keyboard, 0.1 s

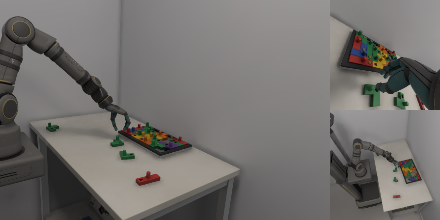R -168 366 1067, 7 100 1, 100 -7 6, 23, tips 12 22 105, 20 57 105, 5 57 106. Base. Camera 435, 2 25 97, 100 -7 0

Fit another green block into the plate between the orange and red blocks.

> a1 f4
